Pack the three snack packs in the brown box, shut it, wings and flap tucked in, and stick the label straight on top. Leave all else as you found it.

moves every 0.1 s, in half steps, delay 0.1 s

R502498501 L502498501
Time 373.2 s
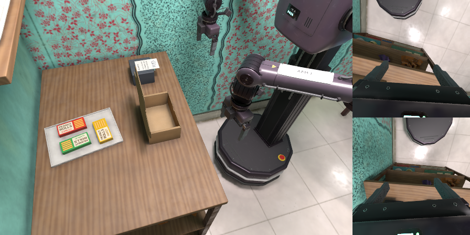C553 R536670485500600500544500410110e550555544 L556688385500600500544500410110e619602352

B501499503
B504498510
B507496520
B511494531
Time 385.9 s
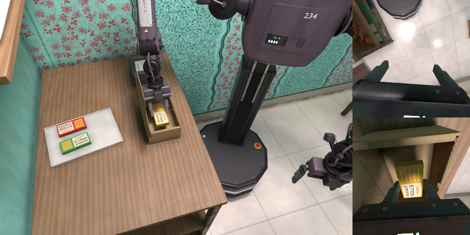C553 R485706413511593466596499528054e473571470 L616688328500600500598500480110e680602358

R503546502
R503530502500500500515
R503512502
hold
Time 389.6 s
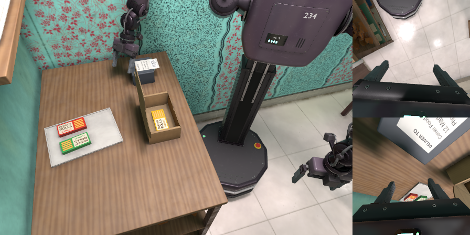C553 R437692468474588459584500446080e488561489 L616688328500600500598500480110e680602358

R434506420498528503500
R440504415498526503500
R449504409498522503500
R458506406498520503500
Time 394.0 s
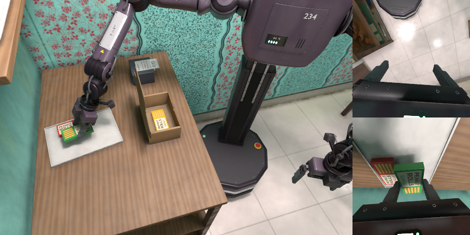C553 R406700394453584473551500414054e467594465 L616688328500600500598500480110e681602358

R538484604500488500500e523436562
R536484603500488500500e526442554
R536486603498486499500
R536486605500486500500
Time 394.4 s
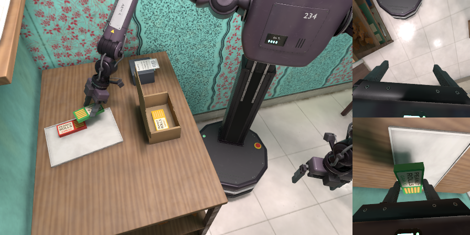C553 R413698414455584469558500419054e472583475 L616688328500600500598500480110e681602358

R539484602500486500500
R543486600500484500500
R548486599498482499500
R552486597498480499500
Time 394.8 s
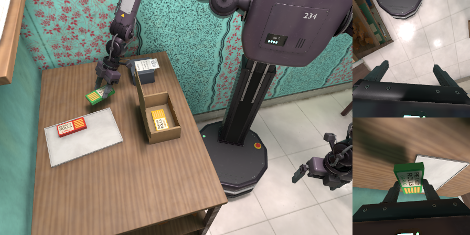C553 R423694439460584463569500427054e480568483 L616688328500600500598500480110e681602358

R559488594500478500500
R564488590499474502500
R572488582499470502500
R581490573500466500500
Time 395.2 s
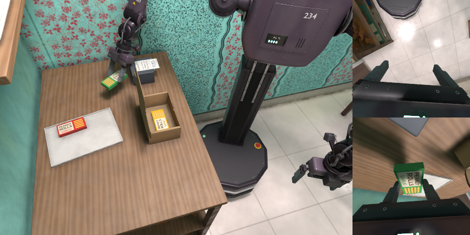C553 R437692459468584455582500442054e485562486 L616688328500600500598500480110e680602358

R591492558500464500500
R596494540498462499500
R603494513498462499500
R605496485500464500500
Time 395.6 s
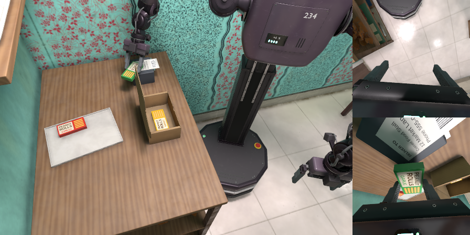C553 R455691467480584449594500465054e487561487 L616688328500600500598500480110e680602358

R599498459500464500500
R590500436500464500500
R573502419500466500500
R557500408500470500500
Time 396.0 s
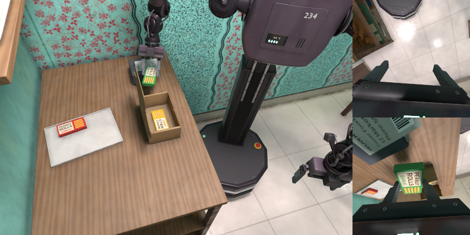C553 R477691453496584445600501495054e485558480 L616688328500600500598500480110e680602358

R542500400501472498500
R531500395501474498500
R522500394500476500500
R518500396500478500500
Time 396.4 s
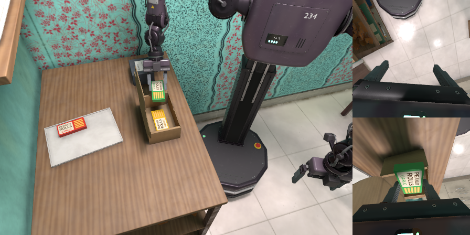C553 R484691430508584446599500515054e483557475 L616688328500600500598500480110e680602358

R514500405500480500500
R512500423500482500500
R508498457
R504496488
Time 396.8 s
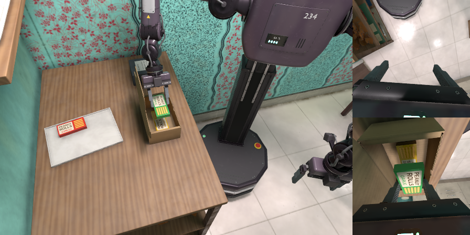C553 R486692413515584448596500527054e480561474 L616688328500600500598500480110e680602358

hold
hold
hold
hold
R502500501
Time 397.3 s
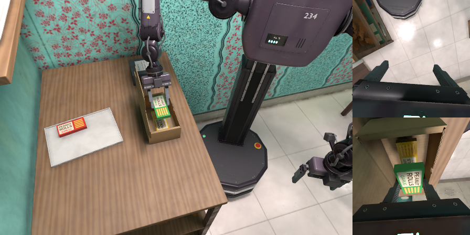C553 R487691413515584448596500527054e480561474 L616688328500600500598500480110e680602358

R502500501
hold
hold
R498514499
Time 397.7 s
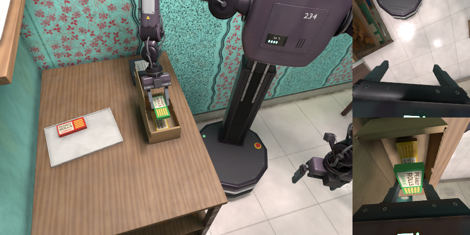C553 R486692413515584448596500527054e479561474 L616688328500600500598500480110e680602358

R493532495
R495546497
R500556500
R503556502
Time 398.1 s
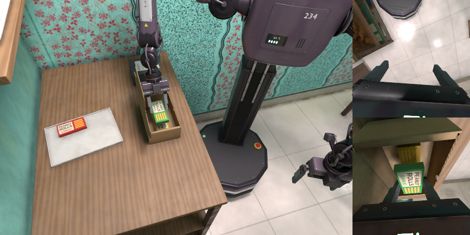C553 R485702412515584448596499527054e474571471 L616688328500600500598500480110e680602358

R502548504
R503534502
R503524502500500500516
R502512501
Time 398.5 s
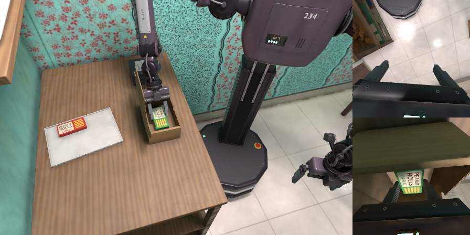C553 R486710412515584448596499527054e471578470 L616688328500600500598500480110e680602358

R502502501
hold
hold
hold
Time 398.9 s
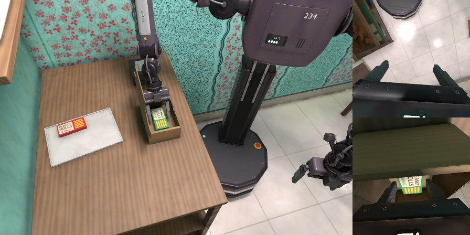C553 R485711412515584448596499527070e471580469 L616688328500600500598500480110e680602358

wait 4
R502496501
hold
hold
hold
R505472503
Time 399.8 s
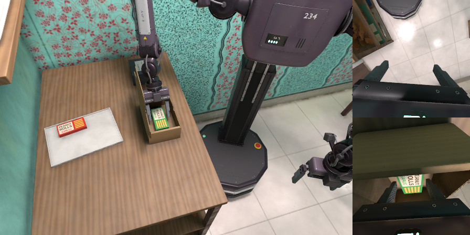C553 R485711412515584448596499527070e471579469 L616688328500600500598500480110e680602358

R507442505
R506426516502502501500
R506424531502506501500e540424523
R498442559500514500500e540434523
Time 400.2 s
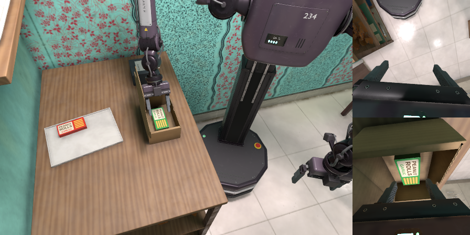C553 R486701414514584448597500526070e475569472 L616688328500600500598500480110e680602358

R490466585500522500500
R485482602503526499500
R479492607503528499504
R472494604503528499500
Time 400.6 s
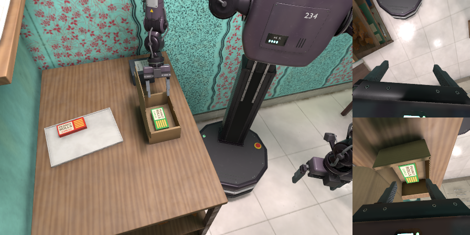C553 R484691431506585448599500511070e483557475 L616688328500600500598500480110e680602358

R461494599504530501506
R443496589504534501500
R428498579504536501507
R416500558504536501500
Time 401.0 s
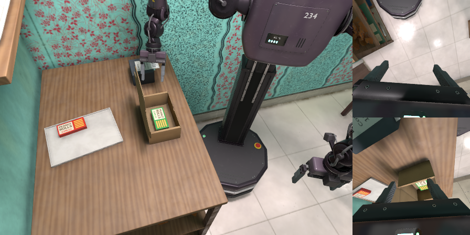C553 R474690452494587450599499487076e485555478 L616688328500600500598500480110e680602358

R409500537506536499500
R410502511506536499500
R413502489506536499500
R419504463504536498500
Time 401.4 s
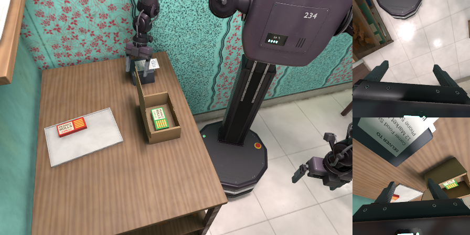C553 R452691460480589458590500457079e486557481 L616688328500600500598500480110e680602358

R423506447504536498500
R426506434506534499500
R428506428506532499500
R432508426504528498500
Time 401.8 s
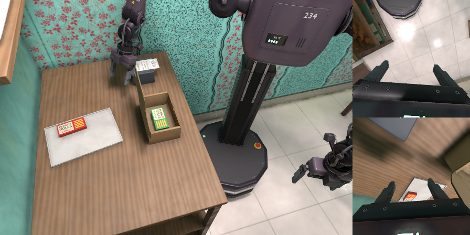C553 R434693448472590468576500435079e482561479 L616688328500600500598500480110e680602358

R432508426502524497500
R430506425502522497500
R433508425503522499500
R433508425503520499500
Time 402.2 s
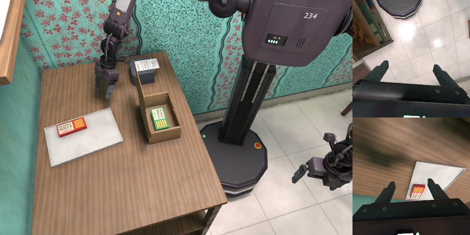C553 R420695433470592474564499423079e477568476 L616688328500600500598500480110e680602358

R433508425501518498500
R431508423501516498500
R433508425503516499500
R442506433502514501500
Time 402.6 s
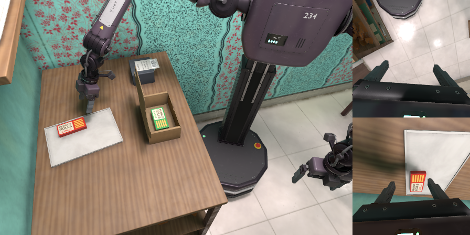C553 R404697415468592480552500415079e470583469 L616688328500600500598500480110e681602358

R453506445500512500500
R474502470
hold
hold
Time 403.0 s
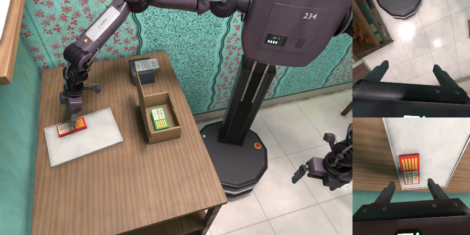C553 R394699403467593483544499410079e467599460 L616688328500600500598500480110e681602358

hold
hold
hold
R495518497
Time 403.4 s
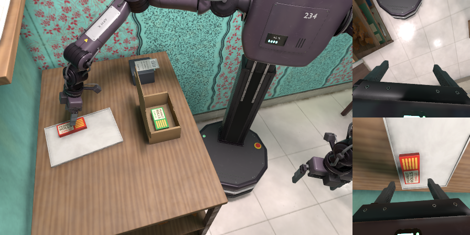C553 R394699403466593483544500410079e467599460 L616688328500600500598500480110e681602358

R489538495
R491548496
R492548497
R498544499
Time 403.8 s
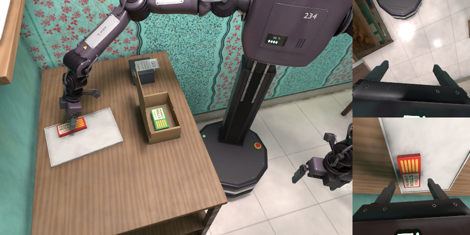C553 R392706402467593483544500410079e467606456 L616688328500600500598500480110e681602358

R502534501
R503516502
R503502502
hold
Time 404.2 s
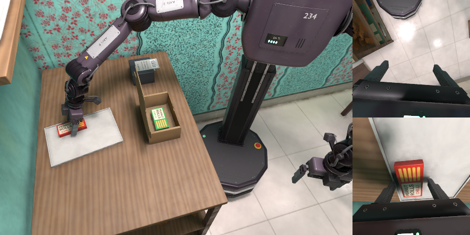C553 R391714402467593483544500410079e467612452 L616688328500600500598500480110e681602358

R503498502500500500469
R503498502
hold
hold
hold
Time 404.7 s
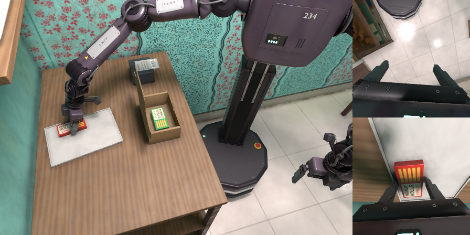C553 R391715402467593483544500410056e467612452 L616688328500600500598500480110e681602358

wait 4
R503496502
R505494503
hold
R503496502
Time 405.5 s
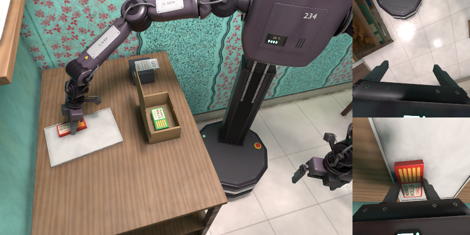C553 R391714402467593483544500410054e467612453 L616688328500600500598500480110e681602358

hold
hold
R508470503
R513444509
R527436531500496500500
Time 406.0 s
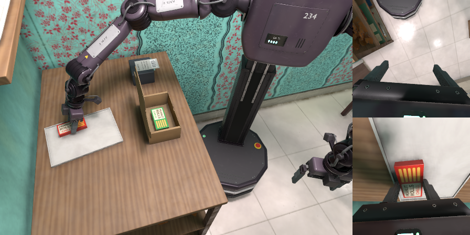C553 R392710402466593483544500410054e467606456 L616688328500600500598500480110e681602358

R544442550500490500500
R554456569500486500500
R561472584500484500500e519402542
R567480590498484499500e524416539
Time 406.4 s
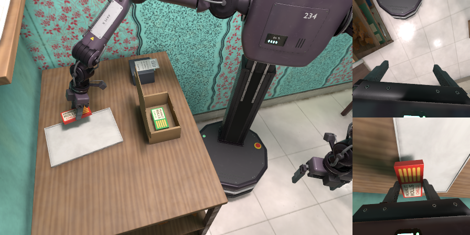C553 R401700414467593481551501414054e469584467 L616688328500600500598500480110e681602358

R566482592498484499500
R566482592500482500500
R567482590500480500500
R569482587500478500500
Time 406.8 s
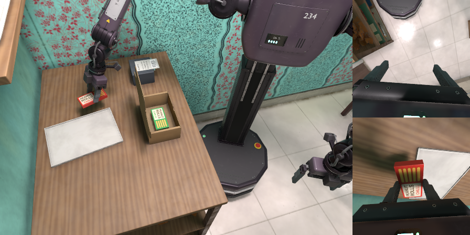C553 R415696434470593477562501422054e476568474 L616688328500600500598500480110e681602358

R570484585501478498500
R574486583499476497500
R576486580498472499500
R579488576499468502500
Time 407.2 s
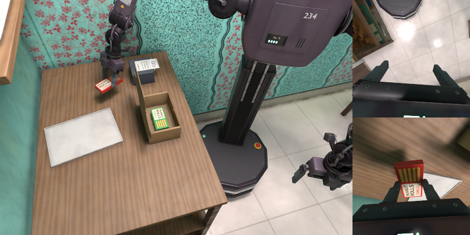C553 R431693452476593472575500434054e482559477 L616688328500600500598500480110e680602358

R585490571499464502500
R591492555500464500500
R596492537500464500500
R601496509498462499500
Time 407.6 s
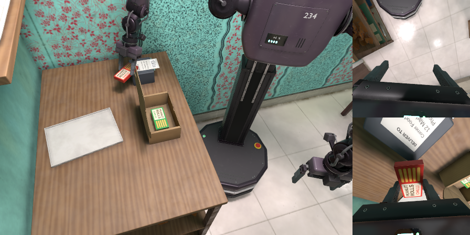C553 R448691465482592467589501454054e485555478 L616688328500600500598500480110e680602358

R603496484500462500500
R599498459500464500500
R588500437501466498500
R571502418501466498500
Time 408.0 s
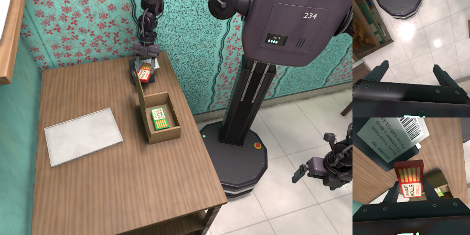C553 R470690462492592463598501481054e486552474 L616688328500600500598500480110e680602358

R555502407500468500500
R539502401500472500500
R530500397500474500500
R524500395500476500500
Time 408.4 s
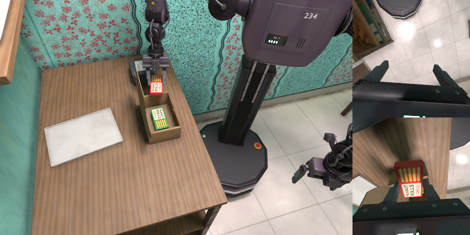C553 R482691441502593462600500505054e485551470 L616688328500600500598500480110e680602358

R518502396500476500500
R514502405500480500500
R512500423500484500500
R508498457500490500500
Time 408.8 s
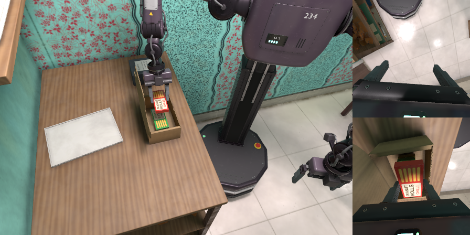C553 R486692418508593464597500523054e481555468 L616688328500600500598500480110e680602358

R504496488
hold
hold
hold
